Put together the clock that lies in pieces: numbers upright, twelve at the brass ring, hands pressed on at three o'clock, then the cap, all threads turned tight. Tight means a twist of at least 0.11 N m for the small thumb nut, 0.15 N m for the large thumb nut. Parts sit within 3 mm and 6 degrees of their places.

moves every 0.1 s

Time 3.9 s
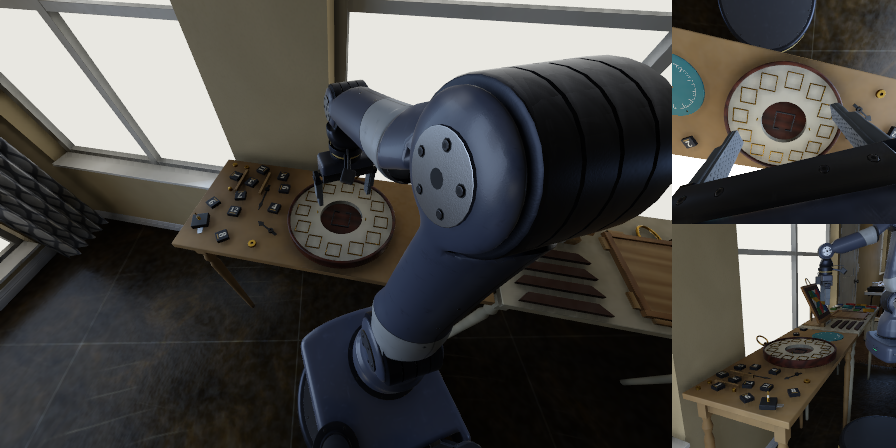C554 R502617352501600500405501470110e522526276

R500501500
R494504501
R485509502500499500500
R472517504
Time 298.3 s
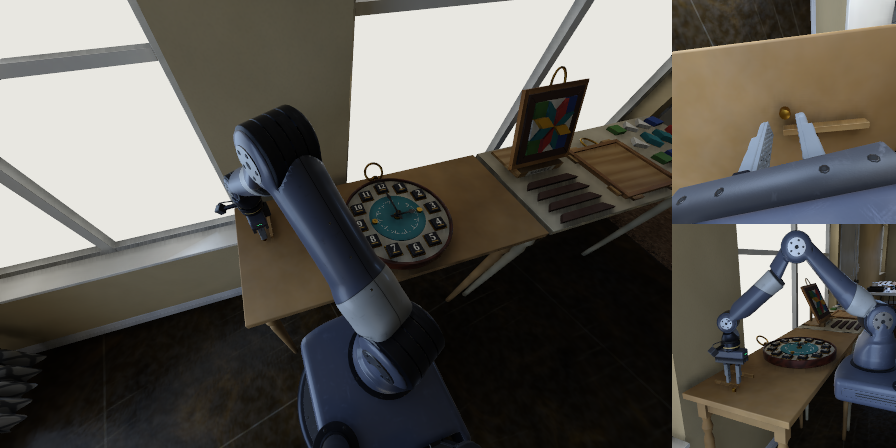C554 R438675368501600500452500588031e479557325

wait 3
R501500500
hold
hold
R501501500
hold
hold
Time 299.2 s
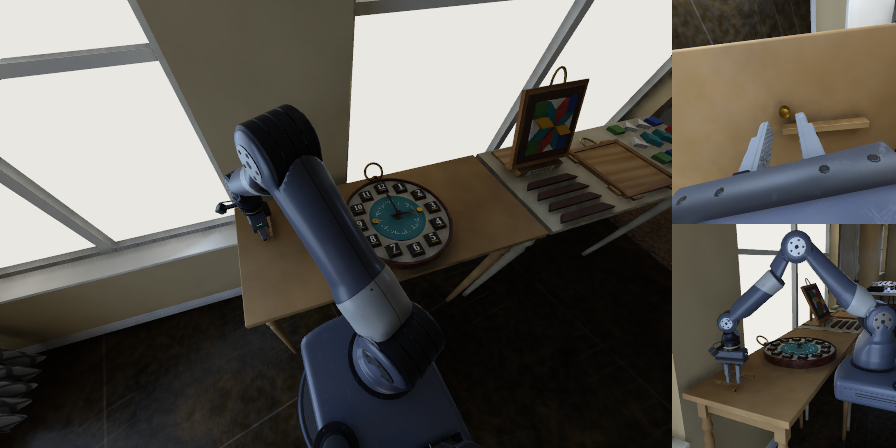C554 R438675369500600500452500588031e479557325

R500506500
R499512500
R499515500
R499516500
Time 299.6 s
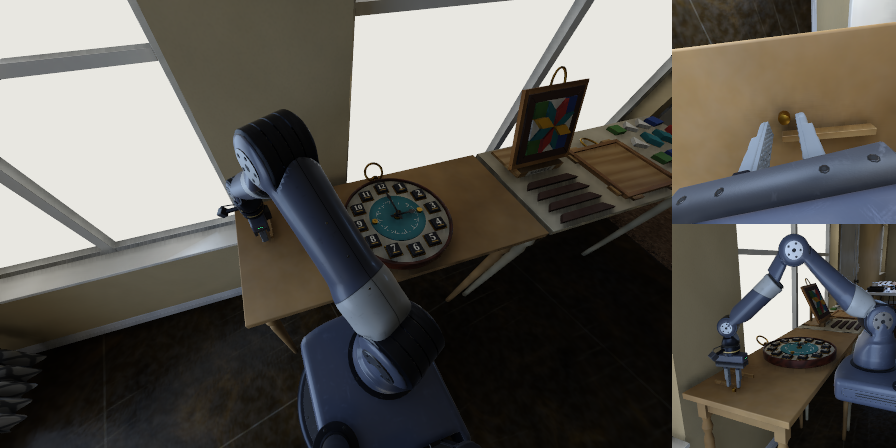C554 R438680369500600500452500588031e478559326

R500514500
R500511500
R500506500
hold
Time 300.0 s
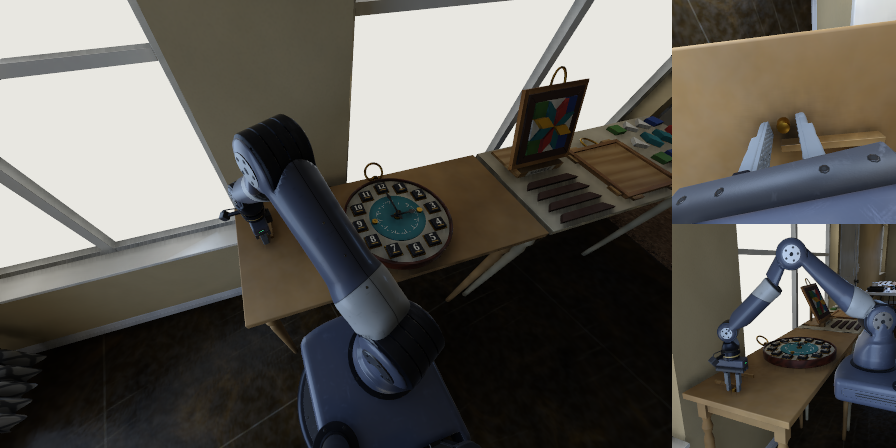C554 R438684369500600500452500588031e476562328

R501501500
R501501500500500500469
hold
hold
hold
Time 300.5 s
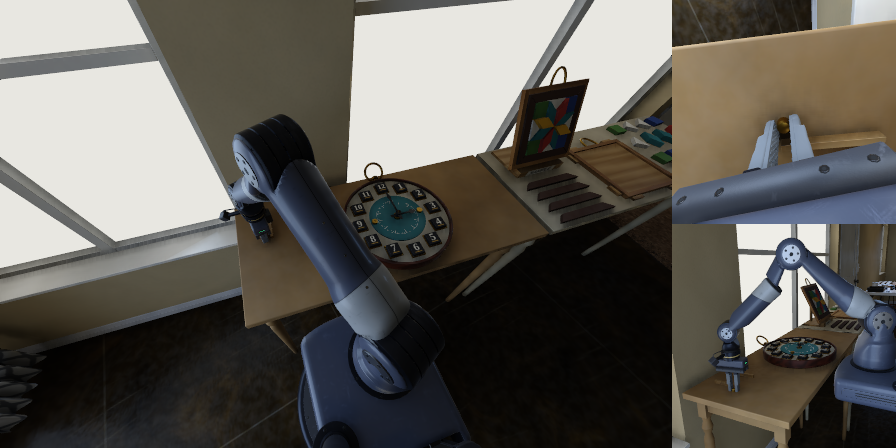C554 R438684369500600500452500588016e476562328

hold
hold
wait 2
R501493500
R504486500
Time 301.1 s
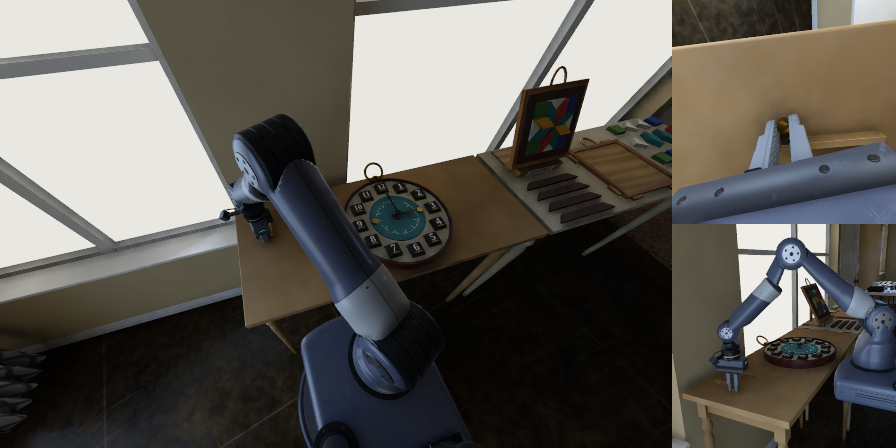C554 R438683369500600500452500588015e476561327

R515481502
R528481504
R543484506
R554491508500500500500
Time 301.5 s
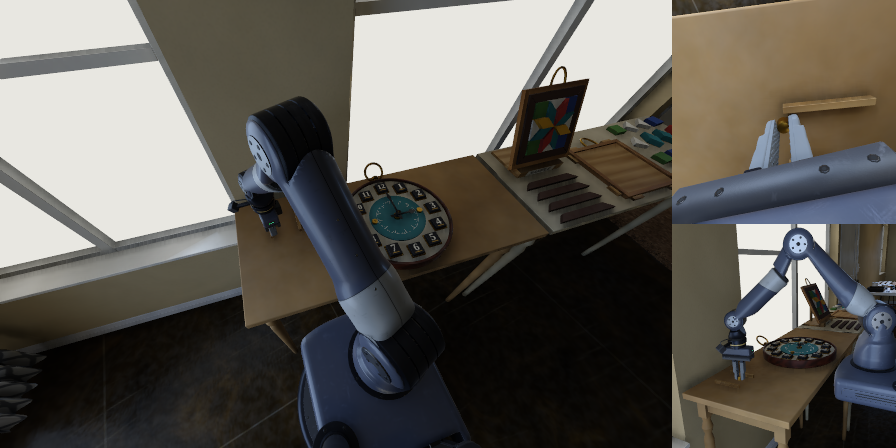C554 R450675371500600500452500588015e485553326

R559494509
R560494509
R560494509
R561494509
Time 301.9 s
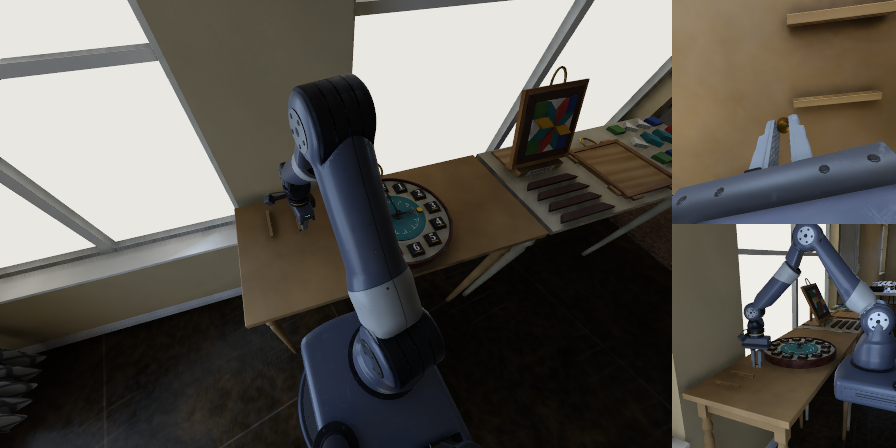C554 R475672375500600500452500588015e499547328

R559494509
R559494509
R559494509
R560494509
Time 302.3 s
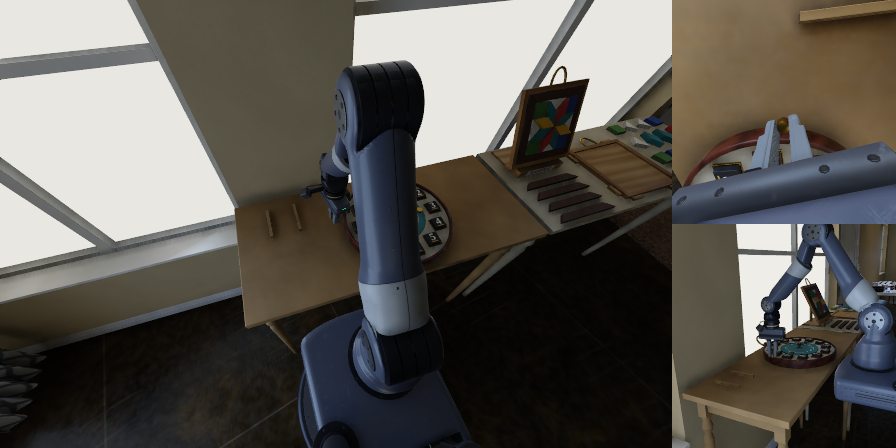C554 R501669379500600500452500588015e514543328

R559494509
R560494509
R559494509
R559495509
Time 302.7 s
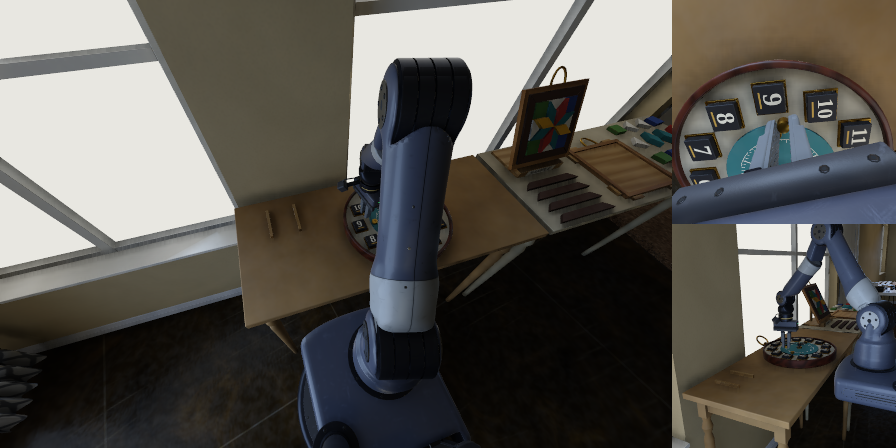C554 R527666382500600500452500588015e527542328

R559496510
R556497509
R543499506
R529502504
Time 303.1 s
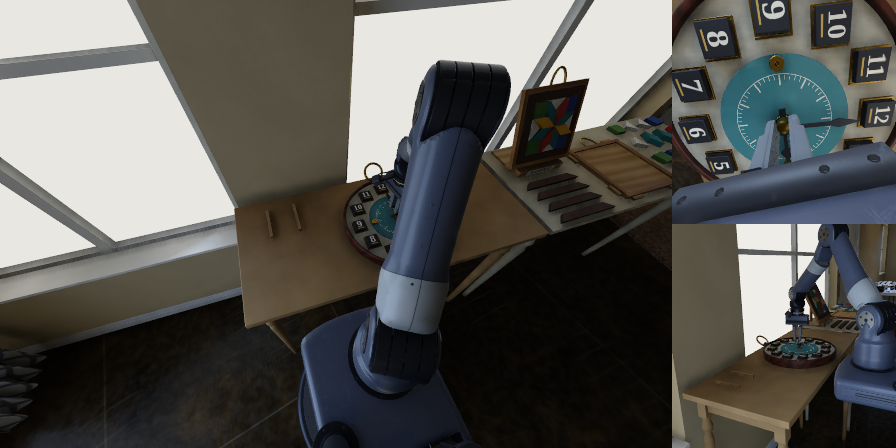C554 R550664386500600499452500588015e538544329

R514502503
R504501501
R500501500501500500500
hold
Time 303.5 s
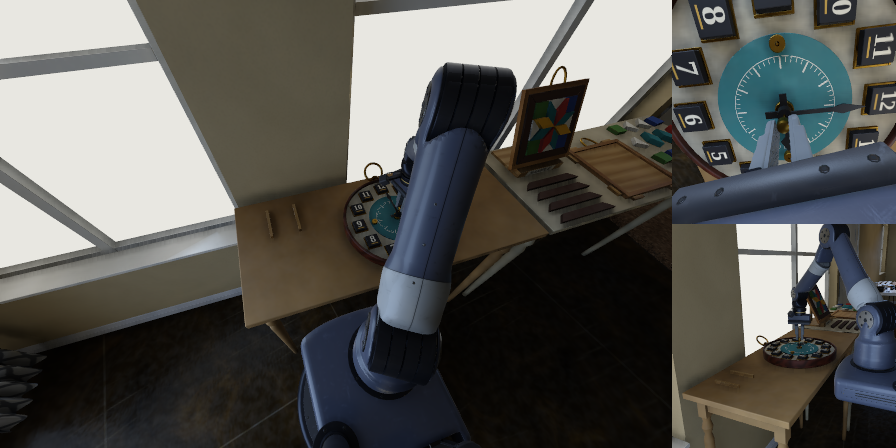C554 R554664386500600500452500588015e540545330

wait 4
R499501500
hold
hold
hold
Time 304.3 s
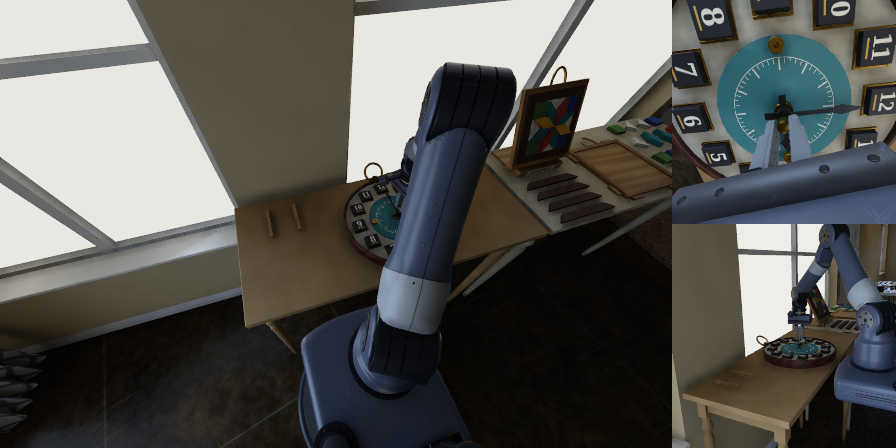C554 R554664387500600500452500588015e540545330

R500504499
R499508499
R500509500
R500507500
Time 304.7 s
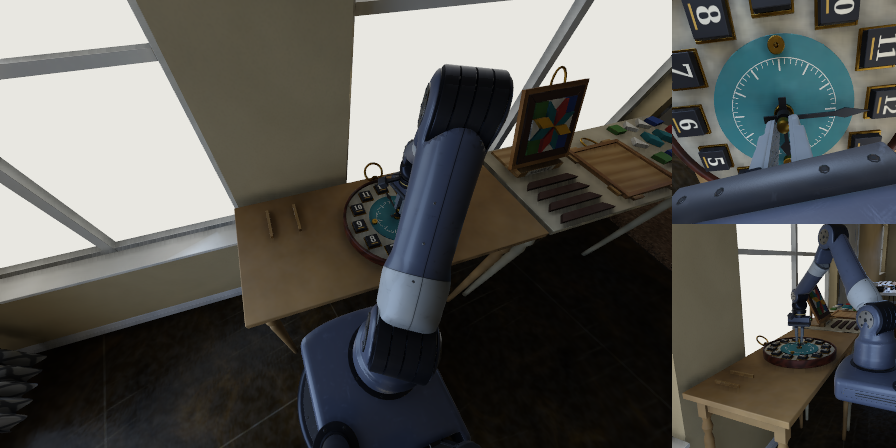C554 R554667387500600500452500588015e540546331

R500504500
hold
hold
R500502500
R500504499
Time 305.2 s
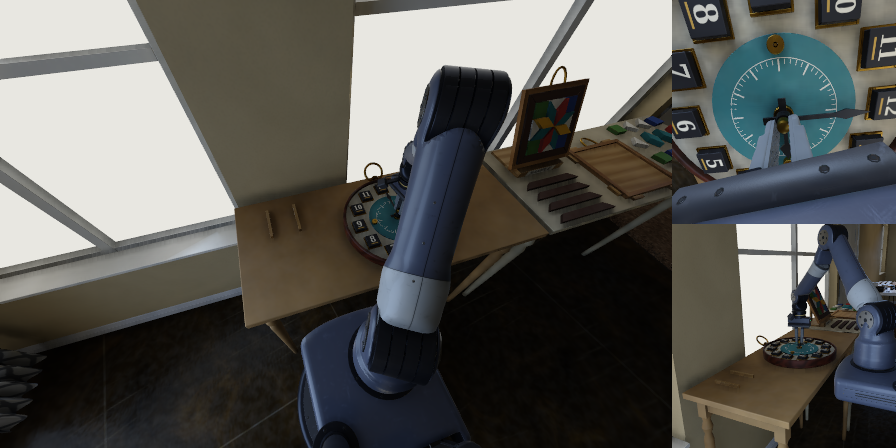C554 R554668387500600500452500588015e540546332

R500505499
R500505499
R500507499
R500508499
hold
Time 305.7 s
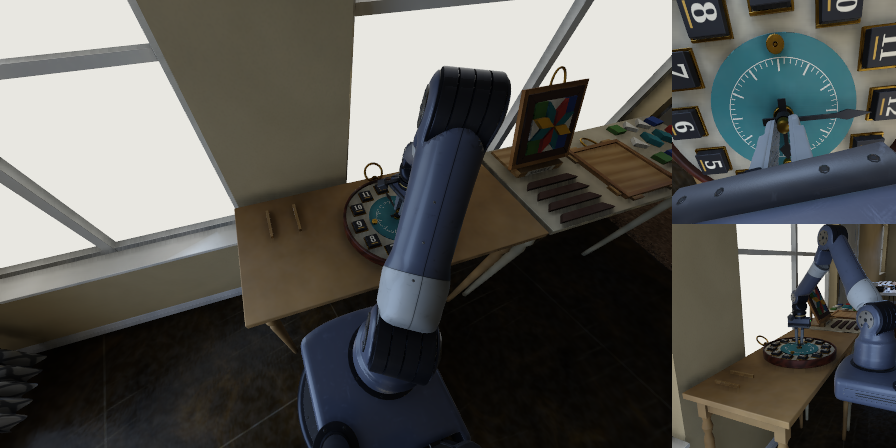C554 R554669387500600500452500588015e540547332

hold
R500505499
R500504499
R500502499
R500500499
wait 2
R500500499500500500511
hold
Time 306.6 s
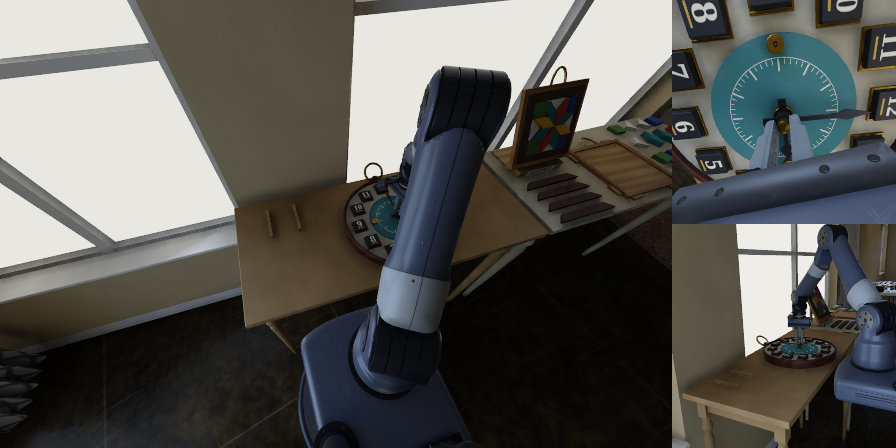C554 R554668386500600500452500588021e540547332

R500500500
hold
hold
hold
R500496500
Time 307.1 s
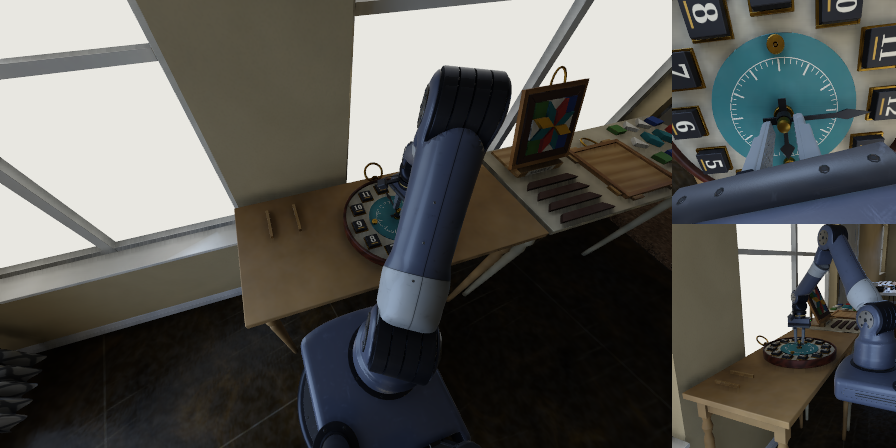C554 R554668387500600500452500588026e540546332

R501490499
R508484498500502500500
R518482497500504500500
R533482495500507500500
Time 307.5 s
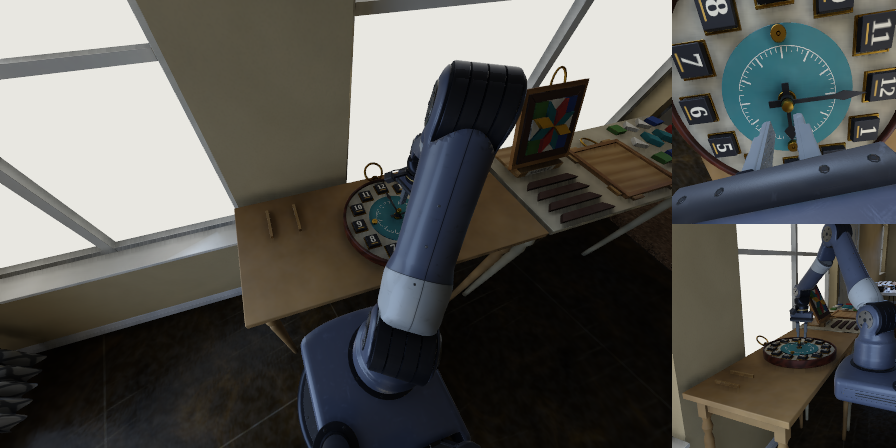C554 R559661386500600500456500590026e541544328

R545484493500510500534
R551486492500512500500
R553487491500512500500
R554487491499512500500
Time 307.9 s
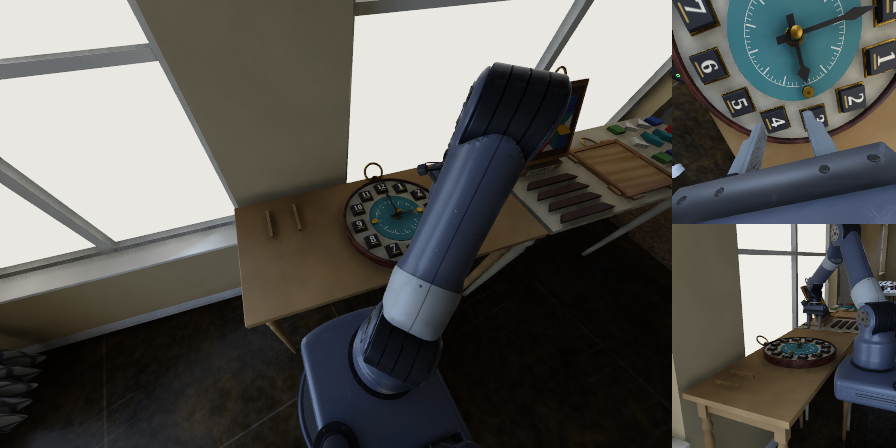C554 R582654382499600500473500596052e550543323

R553487491499512500500
R552487491500512499500
R549488492500511499500
R538490494500508499500
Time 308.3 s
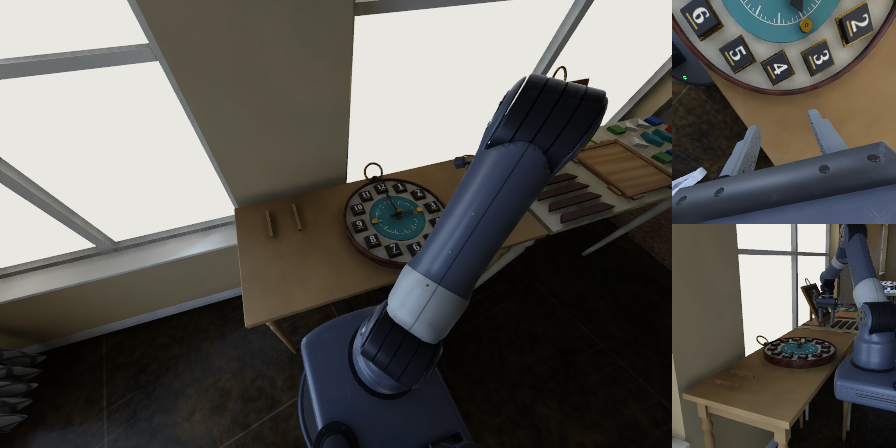C554 R604648379500600500490500599060e560545321

R525494496500506500500
R512498498
R504500499
R500500500500500499500
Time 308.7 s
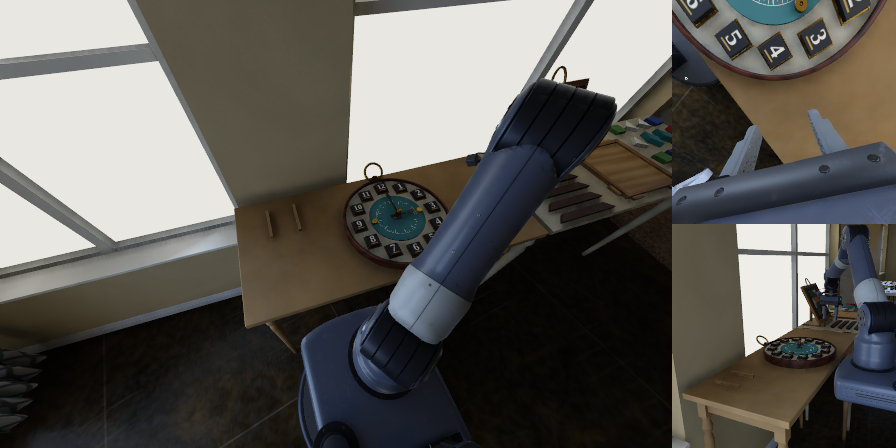C554 R609647378500600500494500600060e563546320

hold
hold
hold
hold
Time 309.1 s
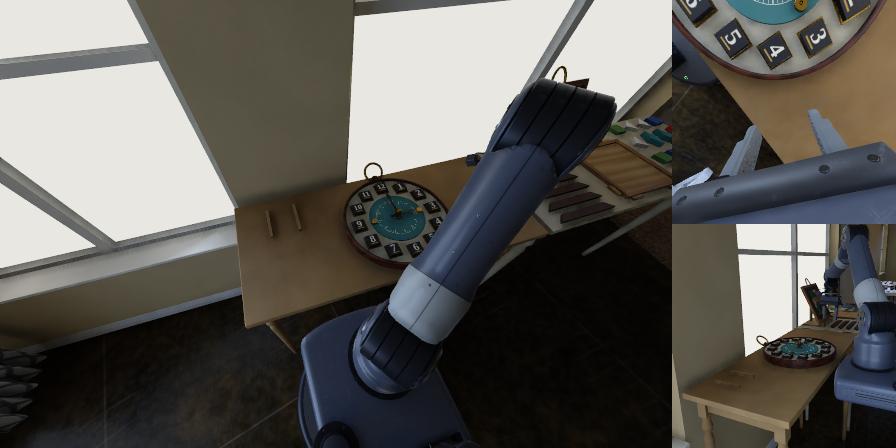C554 R609647378500600500494500600060e563546320

hold
hold
hold
hold
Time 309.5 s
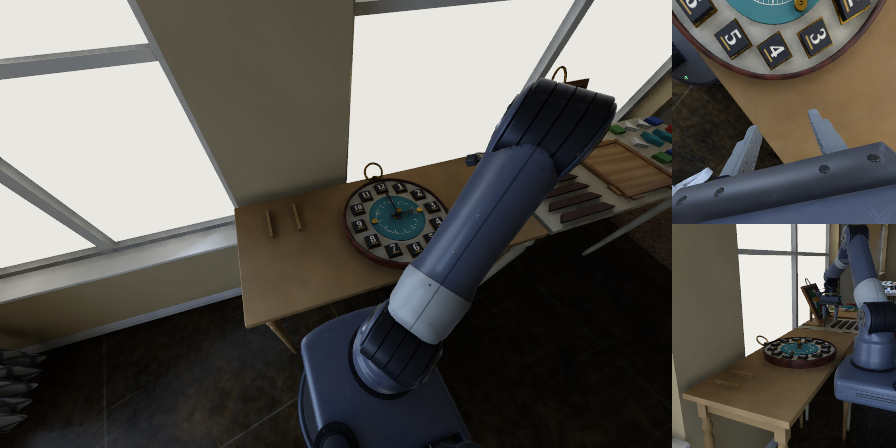C554 R609647378500600500494500600060e563546320

done
